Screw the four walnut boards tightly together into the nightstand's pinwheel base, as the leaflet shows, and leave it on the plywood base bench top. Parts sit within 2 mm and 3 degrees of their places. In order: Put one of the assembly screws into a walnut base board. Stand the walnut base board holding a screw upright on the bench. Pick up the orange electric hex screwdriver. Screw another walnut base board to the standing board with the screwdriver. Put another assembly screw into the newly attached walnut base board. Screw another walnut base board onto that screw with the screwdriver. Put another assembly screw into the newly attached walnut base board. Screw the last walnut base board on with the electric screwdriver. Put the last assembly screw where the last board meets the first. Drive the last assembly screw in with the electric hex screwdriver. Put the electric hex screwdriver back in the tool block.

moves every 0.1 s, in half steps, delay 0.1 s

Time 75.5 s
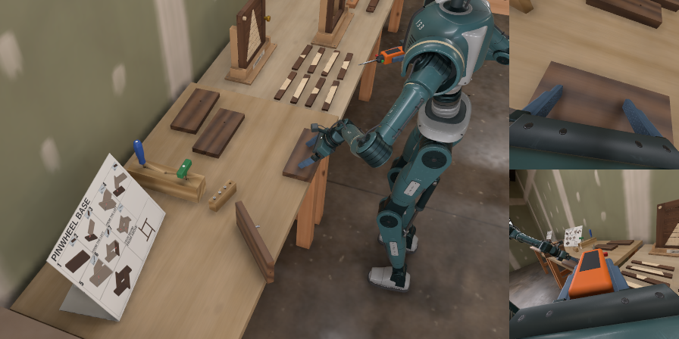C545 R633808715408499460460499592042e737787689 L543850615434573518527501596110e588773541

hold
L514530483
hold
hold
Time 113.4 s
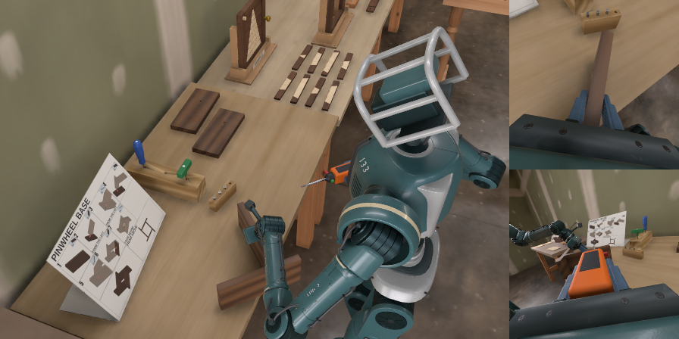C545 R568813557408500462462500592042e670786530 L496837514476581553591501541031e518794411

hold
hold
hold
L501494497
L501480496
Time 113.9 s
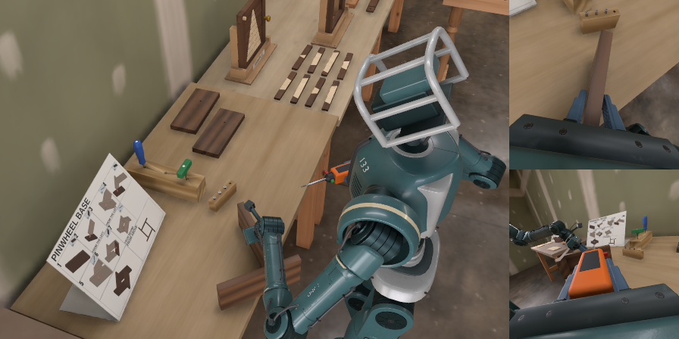C545 R568813557408500462462500592042e670786530 L497837514477581553592499540030e518794411

L500462494
L501442491
L497430503500498500500
L485424526
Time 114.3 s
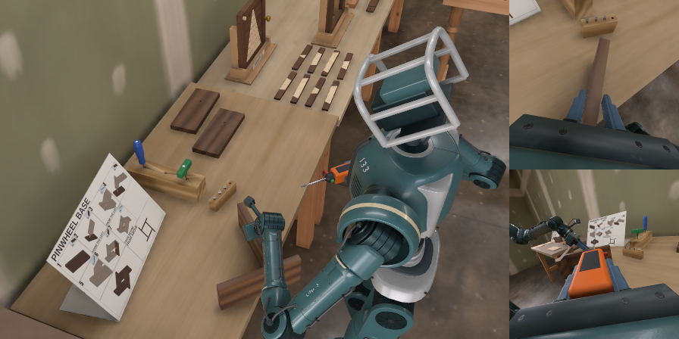C545 R568813557408500462462500592042e670786530 L497830513477581553591499540030e516792409

L468434552503496501500e471492561
L452452574503492503500
L447480584503490503500
L447506586503492503500
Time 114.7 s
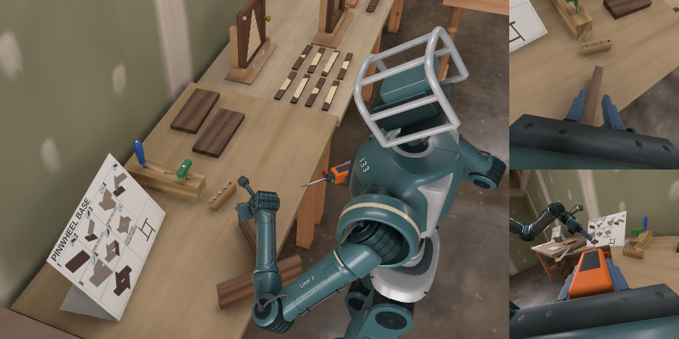C545 R568813557408500462462500592042e670786530 L489815525474580554590500545030e509789425

L456526573503494503500
L466532553503494503500
L480528531503496501500
L492516513
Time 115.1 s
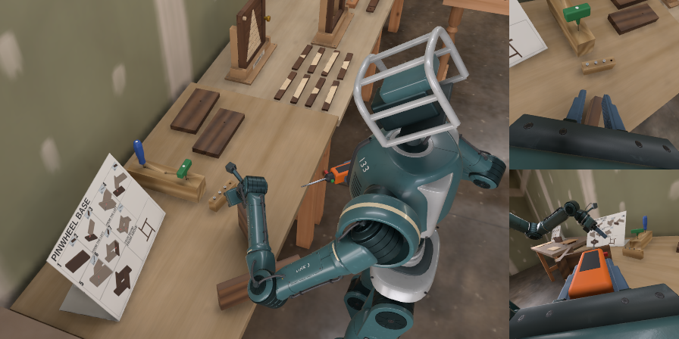C545 R568813557408500462462500592042e670786530 L481820539470579554587500549030e509790437

hold
hold
hold
B501498500
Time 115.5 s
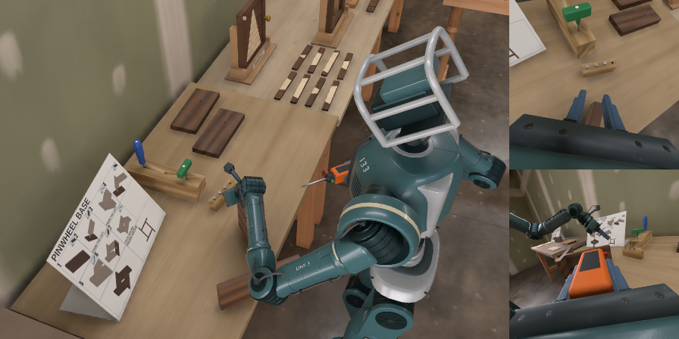C545 R568813557408500462462500592042e670786530 L480821540470579554587500549030e509790437

B506493499
B512485497
B518477496
B522471495
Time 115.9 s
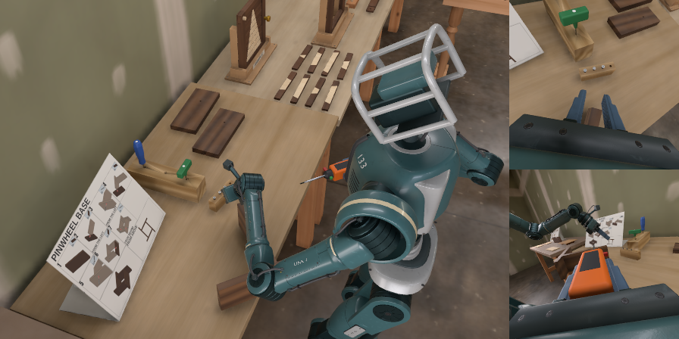C545 R567813562407500462462500593042e669786533 L479821545470579554588500548030e507790441

L501500502 B525468495
B525468495
B524469495
B521473495
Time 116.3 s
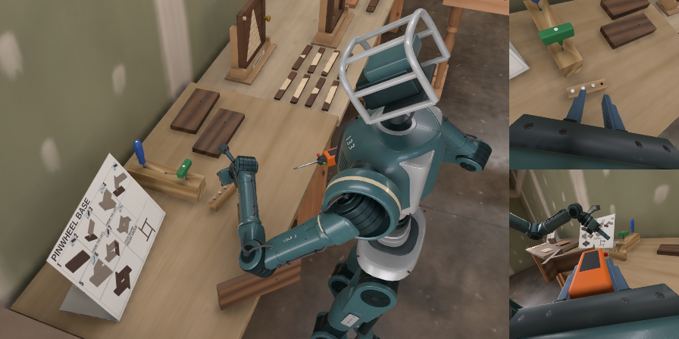C545 R563813581407500464464500593042e664786552 L474821565471579554588500547030e501790462

B517479496
B511486498
hold
hold
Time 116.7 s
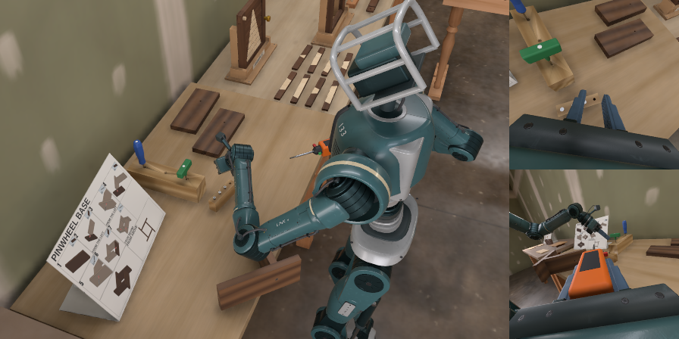C545 R561813589407500464464500593042e662786559 L472822575471579555589500546030e498790471

hold
hold
hold
hold
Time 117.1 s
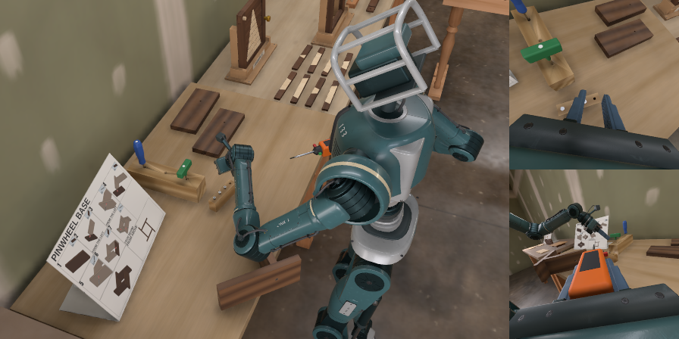C545 R561813588407500464464500593042e663786559 L473821574471579555589500546030e498790470

hold
L493522498
L487544498
L485554498
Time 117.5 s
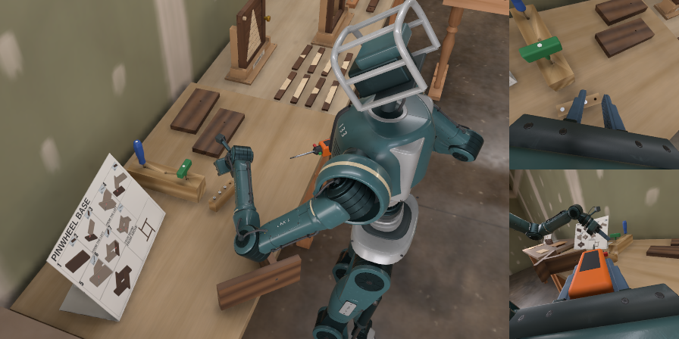C545 R561813588407500464464500593042e663786559 L472824574471579555589500546030e499790470

L487548498
L493532498
hold
hold
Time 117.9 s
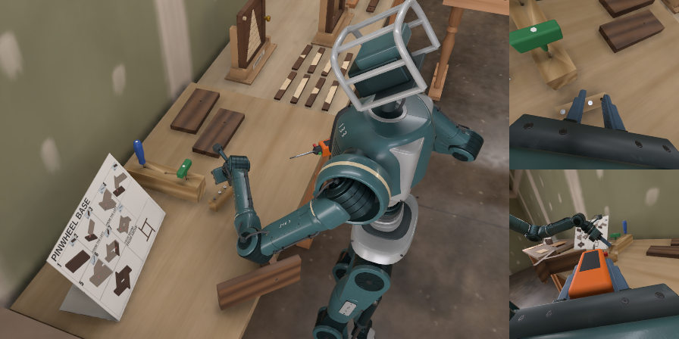C545 R561813588407500464464500593042e663786559 L469833574471579555589500546030e500792470

hold
hold
L499516498500500500490
L499532496
L499538498e504504499
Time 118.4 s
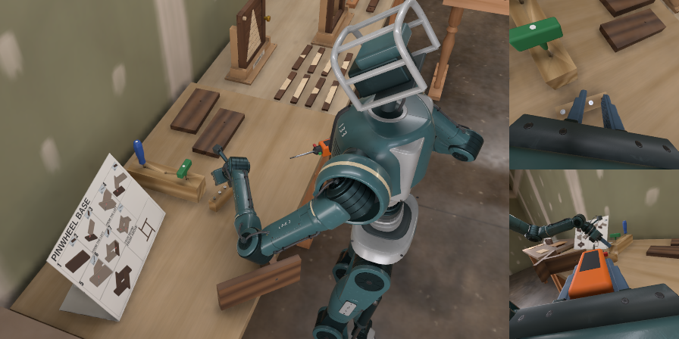C545 R561813588407500464464500593042e663786559 L469836573471579555589500546020e501793470

L499534498e496494499
L500526500e496494499
L500518500
L502514499
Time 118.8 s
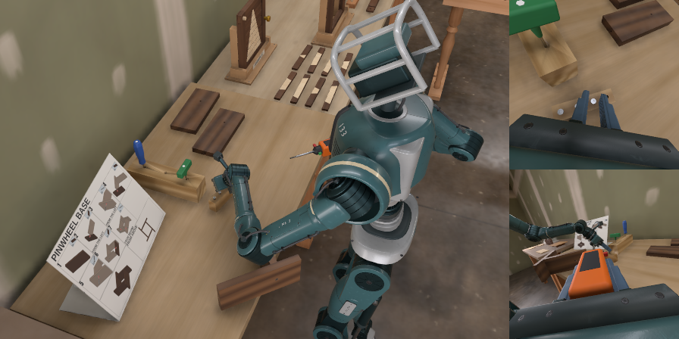C545 R561813588407500464464500593042e663786559 L469842573471579555589500546020e501793470

L502514499
hold
L500502500
hold
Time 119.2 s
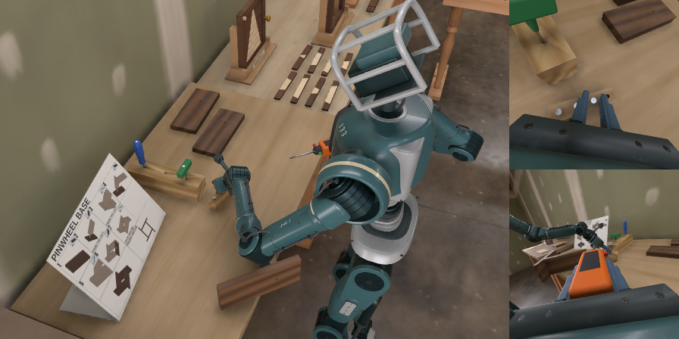C545 R561813588407500464464500593042e663786559 L469843573471579555589500546020e501793470

hold
L500500500
L500500500500500500480
hold
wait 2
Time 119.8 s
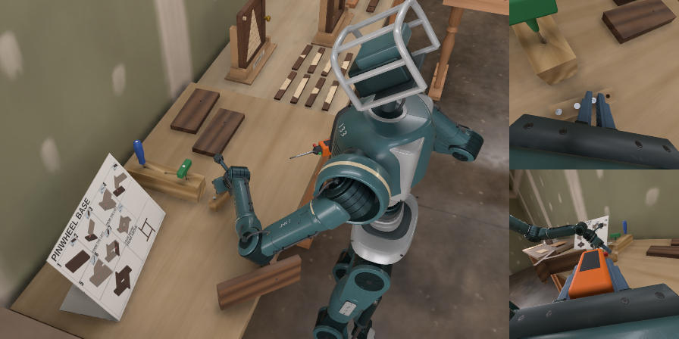C545 R561813588407500464464500593042e663786559 L469843573471579555589500546008e501793470

hold
hold
L500488500
L500472500
L499454498
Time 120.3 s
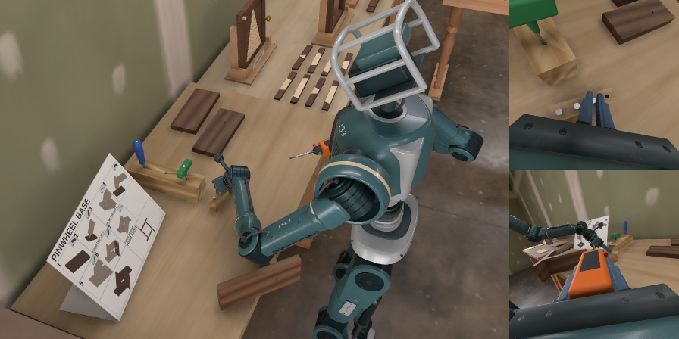C545 R561813589407500464464500593042e663786559 L469842573471579555589500546007e501793470

L499442496498502501500
L500440485492504507500
L502448474483508514500
L505460463479512519500
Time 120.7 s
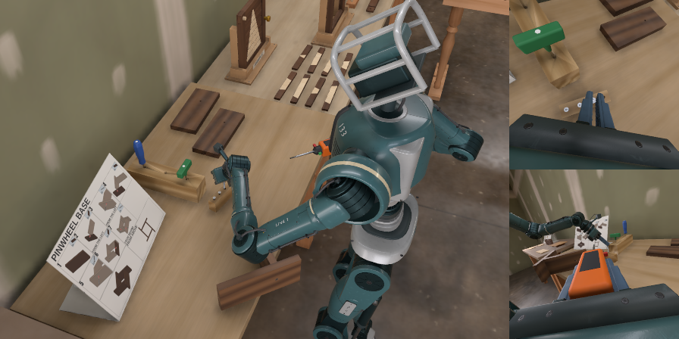C545 R561813589407500464464500593042e663786559 L469830571470580552589505544007e497789468

L505470456476514522500
L505478455474514523500
L505480455472514524500
L505482455472514525500e478466490
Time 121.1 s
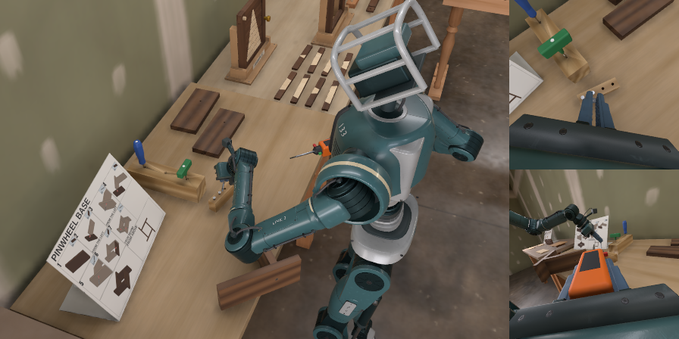C545 R561813588407500464464500593042e663786559 L471823561460583539591529531007e492782465

L505482455474514525500e478462490
L505484455474514523500e478460490
L505486455472516524500e477454495
L505488455472514524500e478452496
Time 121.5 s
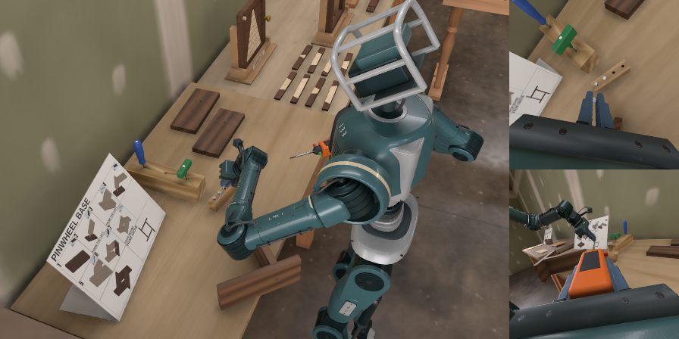C545 R561813588407500464464500593042e663786559 L472820552450582529587547516007e489776463

L505488455474514523500e479448500
L505490455474514523500e482452502
L503492455474514523500e481446506
L503492457474514523500e483446514
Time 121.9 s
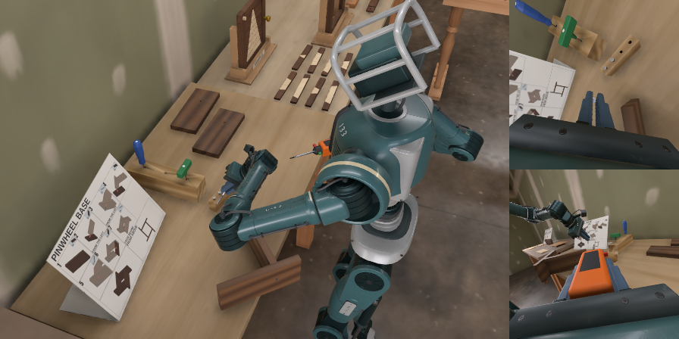C545 R561813588407500464464500593042e663786559 L473818543439577519577563496007e484765462

L505494456472514524500e484440522
L505496456472514524500e488448523
L503496455474514523500e494466514
L505498456474514523500
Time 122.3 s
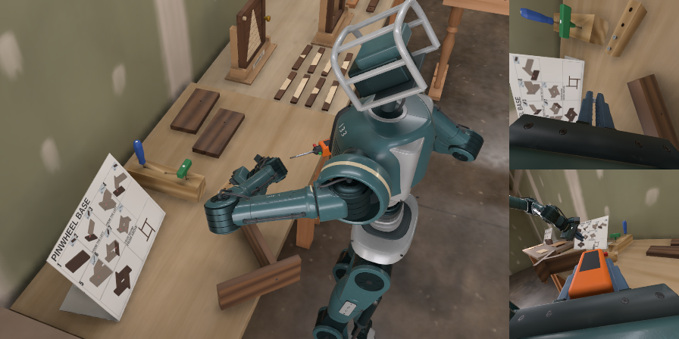C545 R561813589407500464464500593042e663785559 L474816533426567511562573473007e481752466

L505500456474514525500
L506500458474514525500
L506502458474514523500
L506506458474514523500
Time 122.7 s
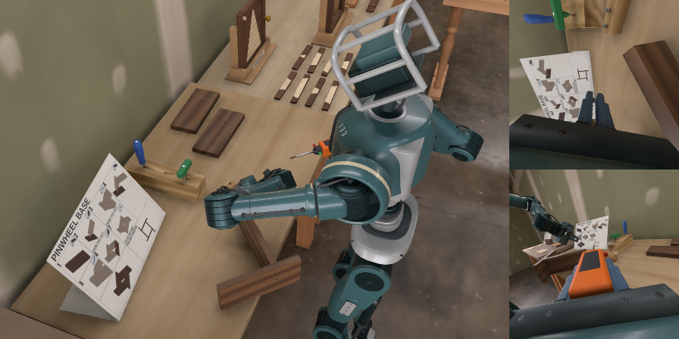C545 R561813588407500464464500593042e663786559 L475816525418556508547576455007e481751467

L505506463476512522500
L505508469481510519500
L503506476485508513500
L502504487492504507500
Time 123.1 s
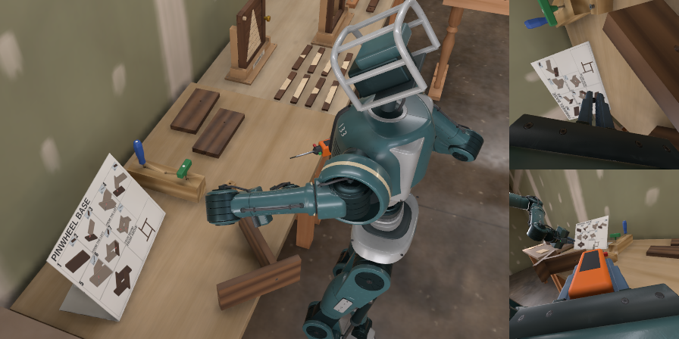C545 R561813589407500464464500593042e663786559 L476818517410544507530572438007e481752470

hold
hold
hold
B498499500
B494493500
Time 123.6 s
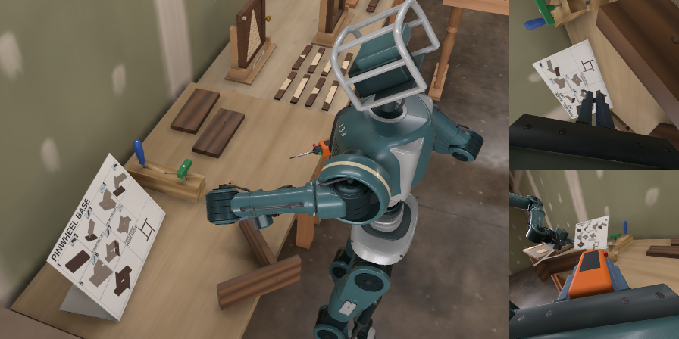C545 R561813589407500464464500593042e663786559 L476818516410543507529572437008e481752470

B488485500
B482477500
B477472500
B474469499
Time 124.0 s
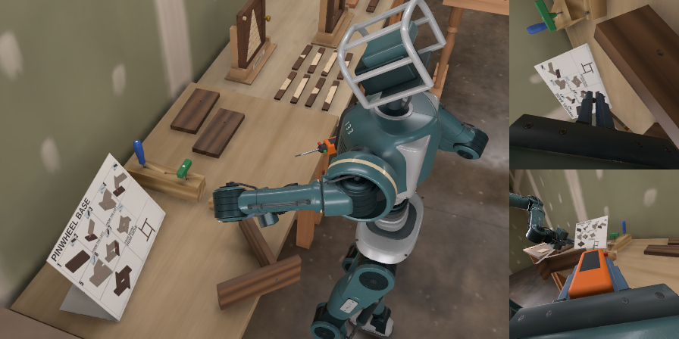C545 R567813592407500464464500593042e669786562 L482818520410543507530572437008e487752474

B473467499
B473468500
B475470500
B480475500
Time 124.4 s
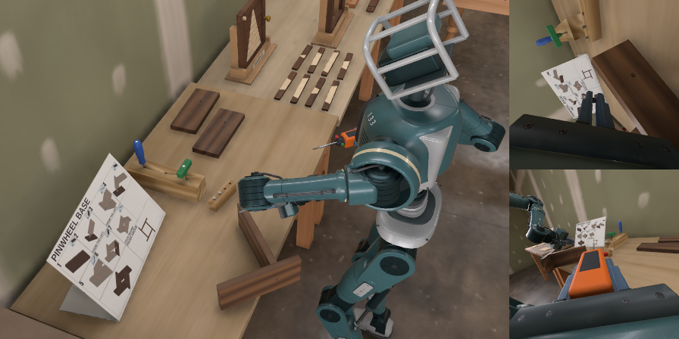C545 R585813601407500465465500593042e688786572 L500818529410543507529572437008e506752484

B485482500
B491490500
hold
hold
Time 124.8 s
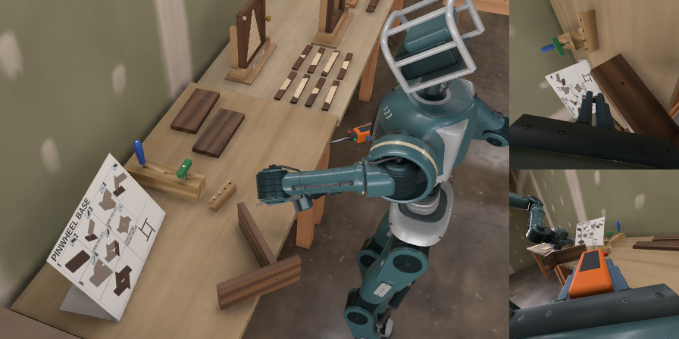C545 R593813605406500465465500594042e694786575 L508818533410543507529572437008e513752487

hold
hold
hold
hold
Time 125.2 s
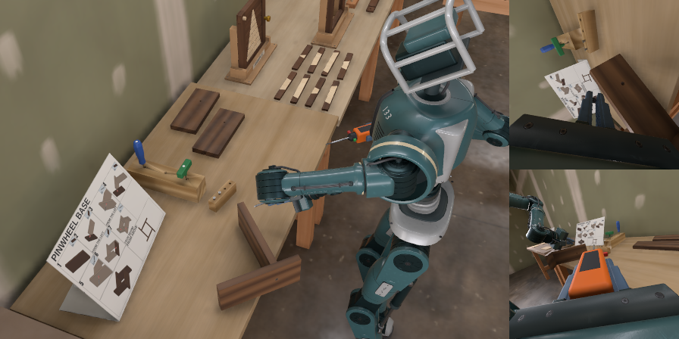C545 R593813605406500465465500594042e694786575 L507818533410543507529572437008e512752487

hold
L509522501
L518548505
L525572507
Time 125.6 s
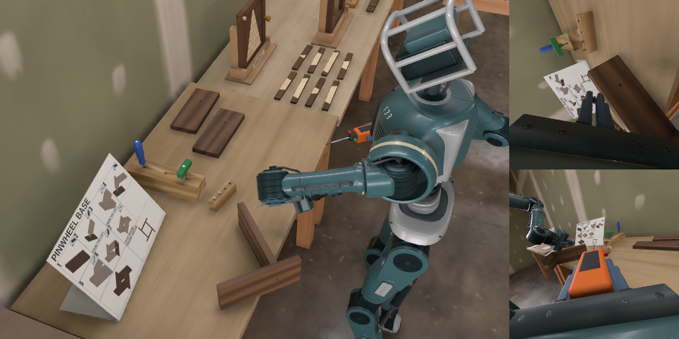C545 R593813605406500465465500594042e694786575 L509821533410543507530572437007e513754488

L530588507
L532594509500502500500
L527586506
L498556494
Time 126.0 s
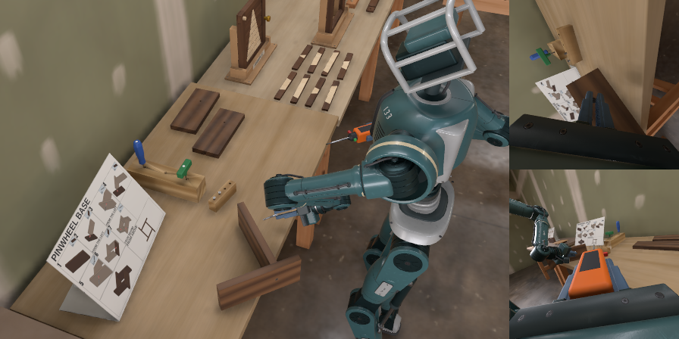C545 R593813605406500465465500594042e694786575 L515841535410542507528572437007e519771496

L472522484
L471502486
hold
hold
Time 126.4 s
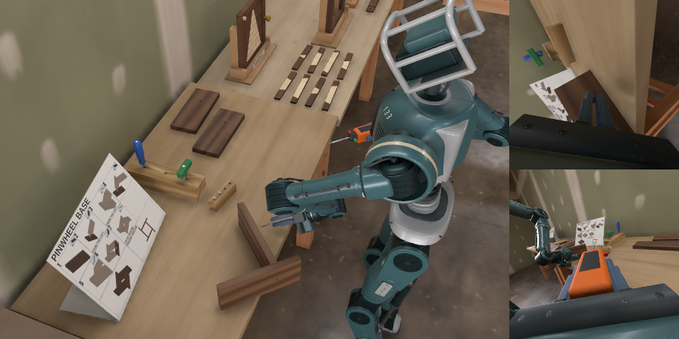C545 R593813605406500465465500594042e694786575 L511844533410543508529572437008e518771494

hold
hold
L492498494500500500509
L484496490500498500500
L482498489
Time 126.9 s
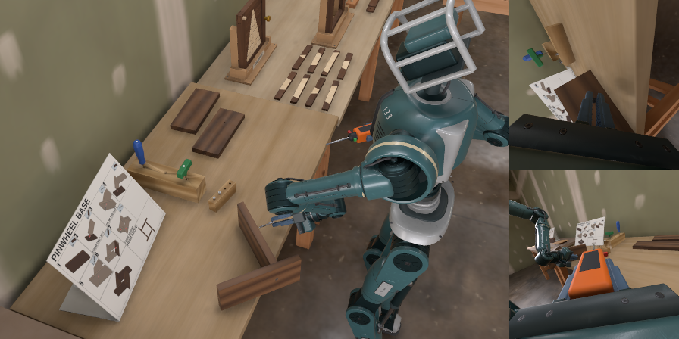C545 R593813605406500465465500594042e694786575 L510844532410543508529572437009e518769493

L485500492502500499509
L488500495
L491500497500500500500
L492500496
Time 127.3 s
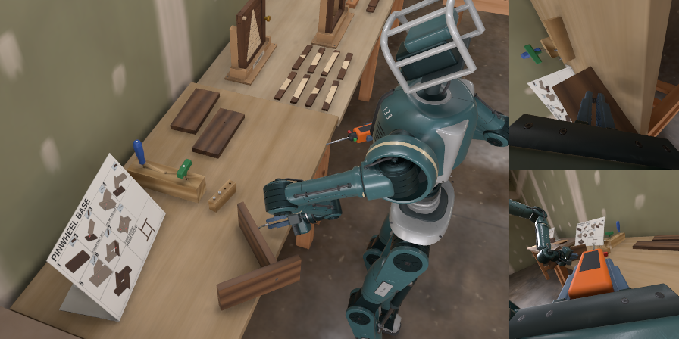C545 R593813605406500465465500594042e694786575 L507844531410543508529572437009e517768491

L492500496
L492500496
L492500496
L495500497
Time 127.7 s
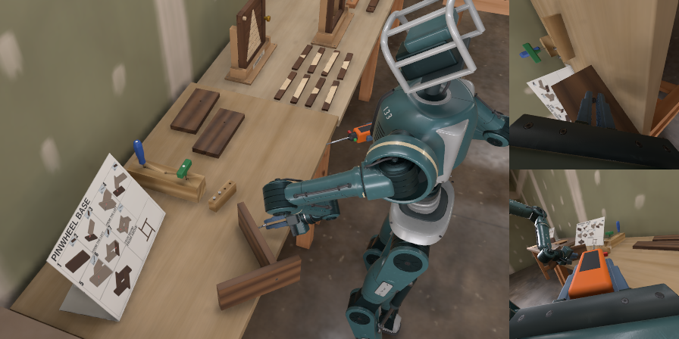C545 R593813605406500465465500594042e694786575 L505844530410543507529572437009e516767490

L495500497
hold
hold
hold
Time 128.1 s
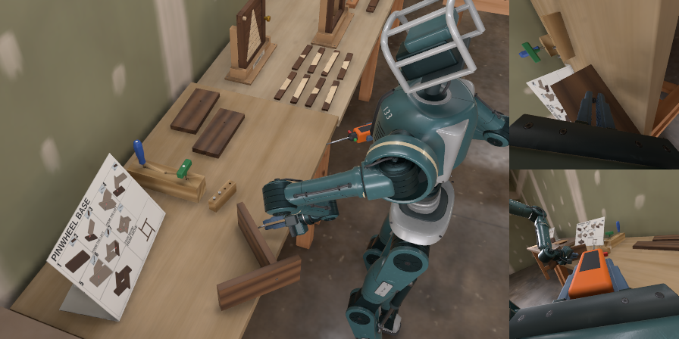C545 R593813605406500465465500594042e694786575 L504844530410543508529572437009e516767490

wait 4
L497500499
hold
hold
hold
L498500501
L496500501
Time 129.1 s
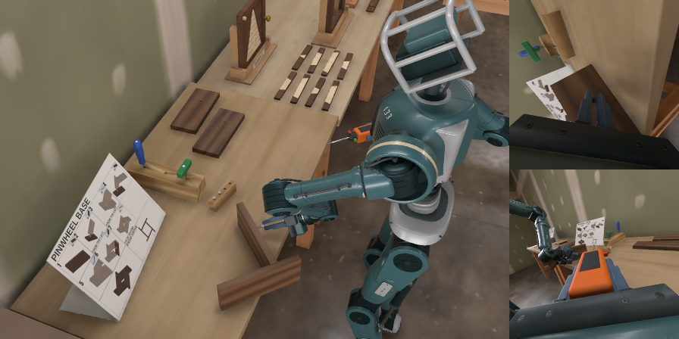C545 R593813605406500465465500594042e694786575 L504844530410543507529572437009e516767490

L493500498
L492500496
L490500495
L491500497
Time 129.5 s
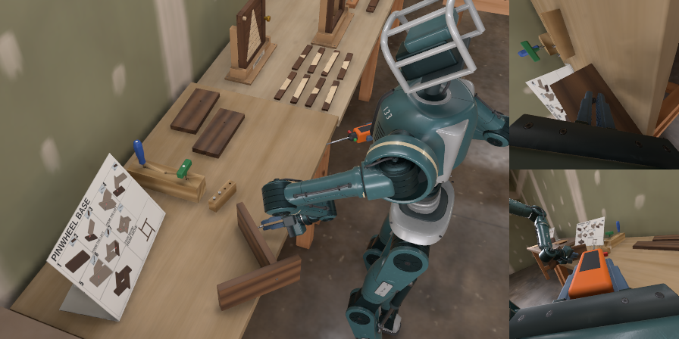C545 R593813605406500465465500594042e694786575 L503844529410543507529572437009e516766489

L491500497
L492500496
L494500495
L497500499
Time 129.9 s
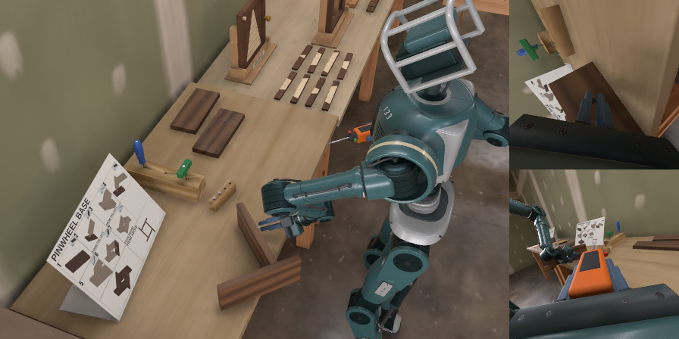C545 R593813605406500465465500594042e694786575 L501844528410543507529572437009e516765488

hold
hold
hold
L500500500500500500540
L500500500500500500540
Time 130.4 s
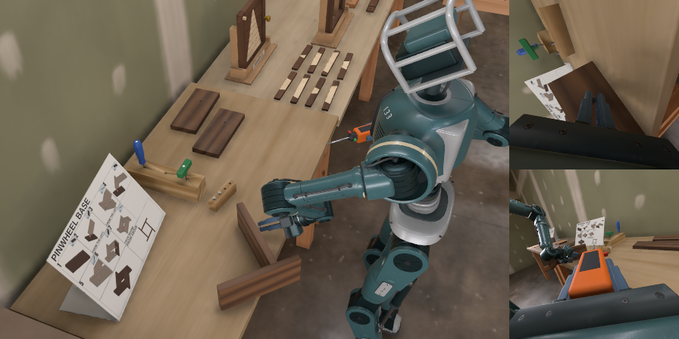C545 R593813605406500465465500594042e694786575 L500844528410543507529572437009e516765488

L500500500500500500540
L500500500500500500540
L500500500500500500540
L500500500500500500540
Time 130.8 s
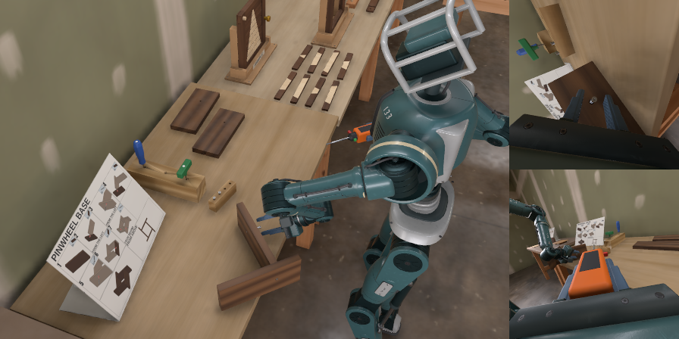C545 R593813605406500465465500594042e694786575 L500844528410543507529572437045e516765488

L500500500500500500540
L500500500500500500540
L500500500500500500540
L500500500500500500534
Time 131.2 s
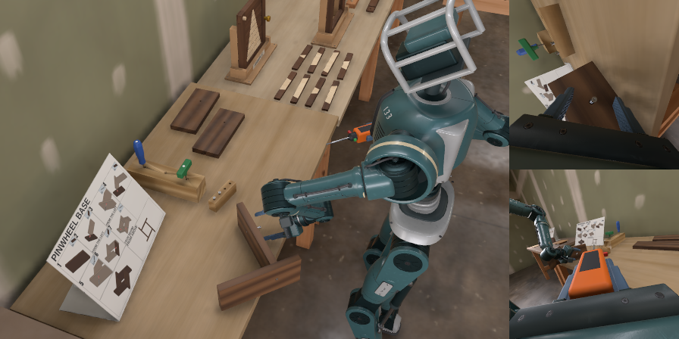C545 R593813605406500465465500594042e694786575 L500844528410543507529572437081e516765488

hold
hold
hold
hold
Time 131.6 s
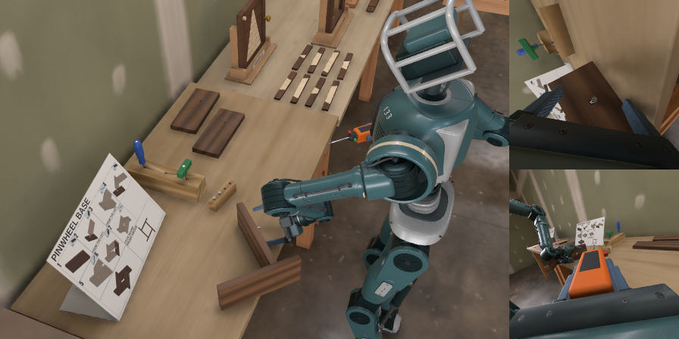C545 R593813605406500465465500594042e694786575 L500843528410543507529572437110e516765488

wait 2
L504500499
L513498502
L527494506
L534488515504498499500
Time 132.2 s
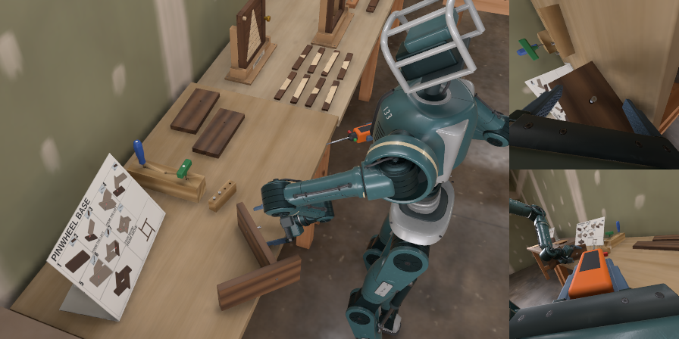C545 R593813605406500465465500594042e694786575 L502843529410543507529572437110e516766489

L534484521508494498500
L513476527517488493500
L487470533524482490500
L473468536528480489500
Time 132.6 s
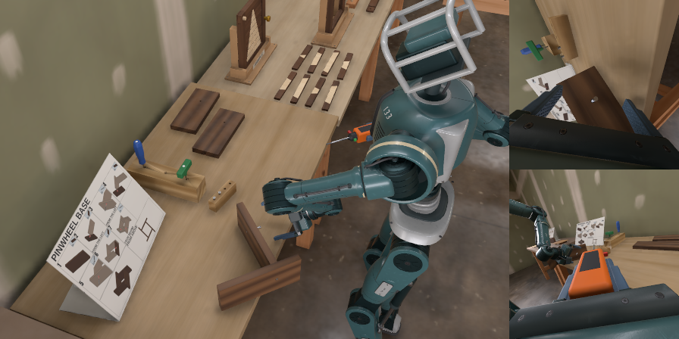C545 R593813605406500465465500594042e694786575 L507839534411546506535576446110e516765490

L470472532528478489500
L469474529528478489500
L469474527530478489500
L468474525530480489500
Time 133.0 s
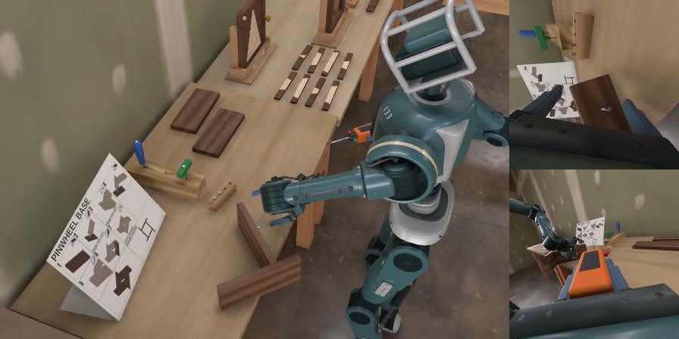C545 R593813605406500465465500594042e694786575 L500833540415552502549582469110e515762486

L467476523530480489500
L465478522530478489500
L466480519528478489500
L466480517528480489500
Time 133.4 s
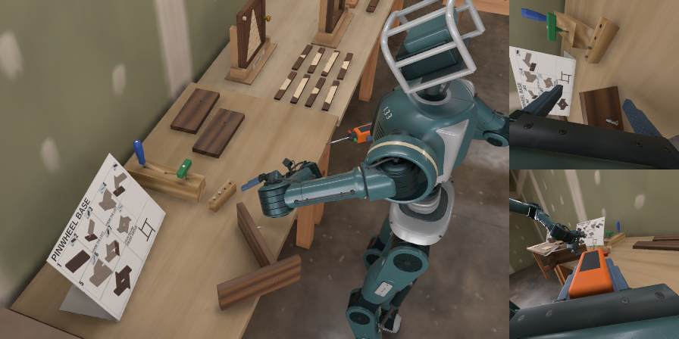C545 R593813605406500465465500594042e694786575 L494829544419558502558581493110e514761483

L463480516530480489500
L462482512530478489500
L461484510530478489500
L461486508528480489500
